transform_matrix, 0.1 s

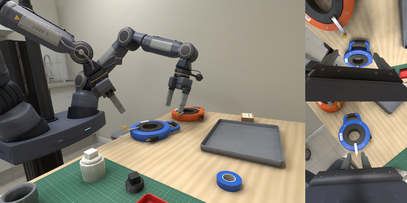R 445 6 123, 31 35 -88, 73 -68 -1, 30. L 576 187 94, -21 -25 -95, 74 -67 1, 110. Camera 853 -467 277, -49 85 -22, 87 49 -6
right matrix: 0.607 0.732 0.308 0.445 0.643 -0.681 0.350 0.006 0.467 -0.015 -0.884 0.123; gripper: 0.030
left matrix: 0.636 0.741 -0.214 0.576 0.699 -0.671 -0.247 0.187 -0.327 0.007 -0.945 0.094; gripper: 0.110

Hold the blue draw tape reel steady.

right matrix: 0.559 0.767 0.314 0.446 0.664 -0.642 0.384 0.012 0.496 -0.006 -0.868 0.101
left matrix: 0.593 0.775 -0.218 0.581 0.729 -0.632 -0.264 0.179 -0.342 -0.002 -0.940 0.072
